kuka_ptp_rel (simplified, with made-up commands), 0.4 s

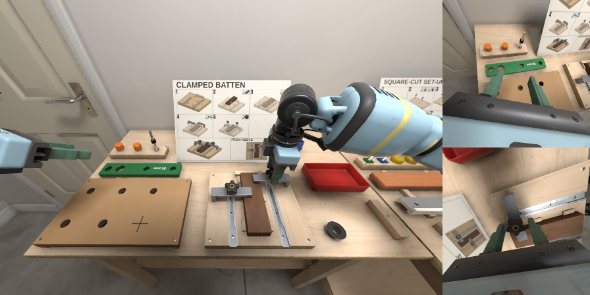R joints 123 36 -85 104 -86 95 163, 501 -151 84, 1 1 -100, -100 8 -1, 49. L joints 125 89 -75 131 -95 62 24, 477 346 187, 66 -26 -70, -37 -93 0, 52. Torso joints 359. Base. Head 0 40. Camera 216 0 419, 77 0 -64, 0 -100 0

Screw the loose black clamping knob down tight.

R: PTP_REL {A1 -0.43, A2 -0.08, A3 0.57, A4 -0.14, A5 -0.09, A6 0.47, A7 -28.05}
